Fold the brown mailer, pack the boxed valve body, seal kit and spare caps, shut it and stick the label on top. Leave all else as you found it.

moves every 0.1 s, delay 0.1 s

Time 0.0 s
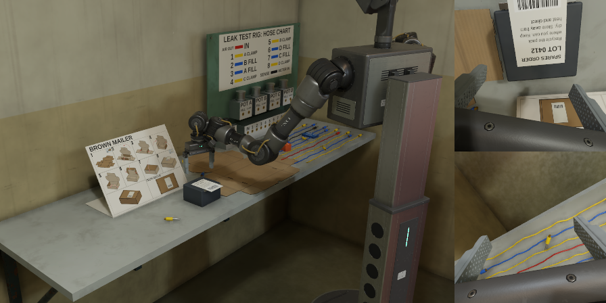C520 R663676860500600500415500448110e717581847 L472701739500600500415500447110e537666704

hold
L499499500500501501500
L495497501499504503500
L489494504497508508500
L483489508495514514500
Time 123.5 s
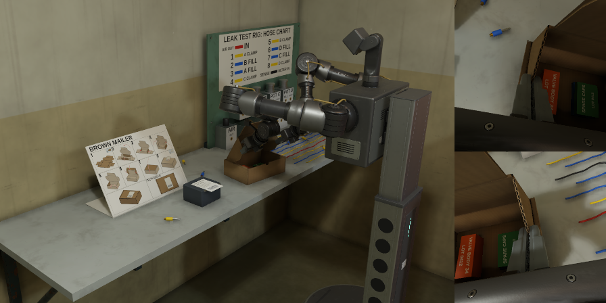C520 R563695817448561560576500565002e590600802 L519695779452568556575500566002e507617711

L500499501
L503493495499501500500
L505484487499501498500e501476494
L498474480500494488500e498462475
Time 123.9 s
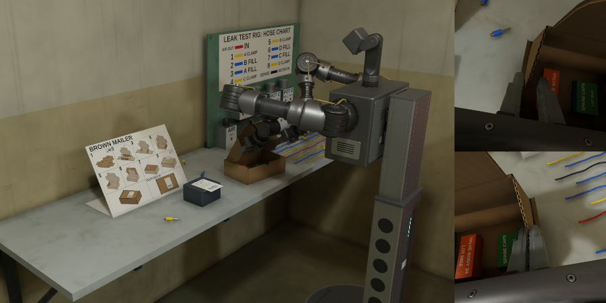C520 R562695817448561560576500565002e590600802 L520693778453568555576500565020e508615711

L490467478501485478500e493462454
L485463478502480472500e492469442
L483461483502477469540
L486460497503474469540
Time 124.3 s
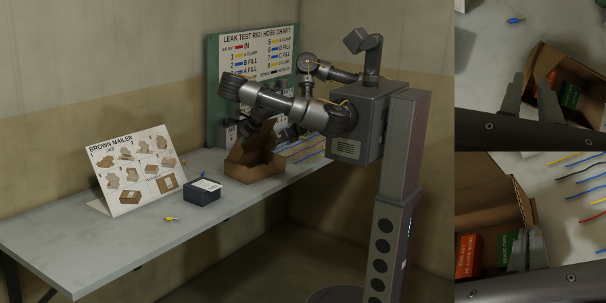C520 R562695817448561560576500565002e590600802 L516679769465581548556477580020e506601694

L489459513503472470540
L491459524502471471537
L493461529502471473500
L497465532502472474500
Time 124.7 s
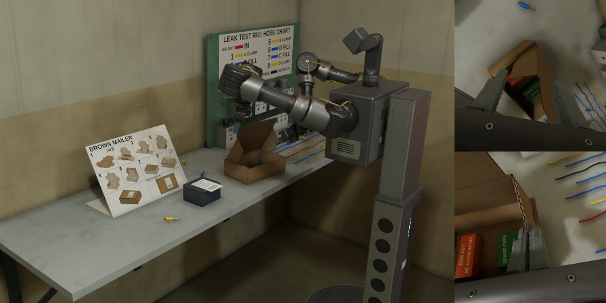C520 R563695817448561560575500566002e590600802 L511661775485590541504459591067e507593687

L503473535502475476500
L511483542502478478500
L519492547502481481500e511503540
L523498547502483484500e512505539
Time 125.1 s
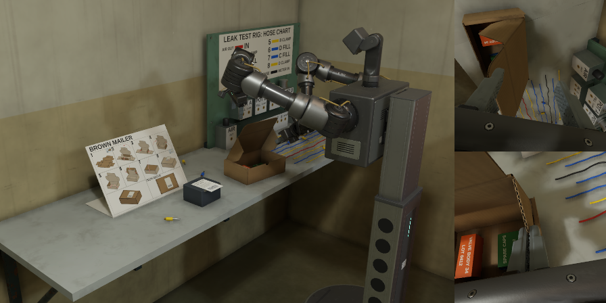C520 R562695817448561560576500565002e590600802 L514651791503591541457464583068e510591700

L523501544502485486500
L522509536501491491500
R499500500 L523516526501496496500
L522517508
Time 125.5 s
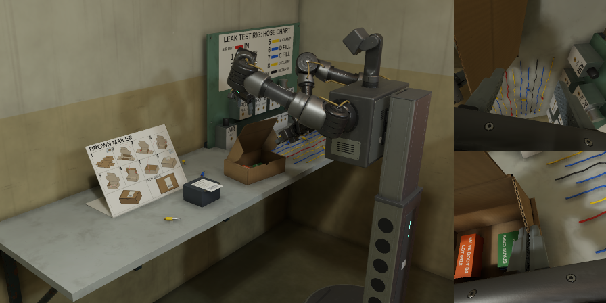C520 R563695817448561560575500566002e590600802 L524654809511589543438473573068e515594716

L520515491502500501500
L517513482504500502500
L516513481505500504500
L514513484507501506500
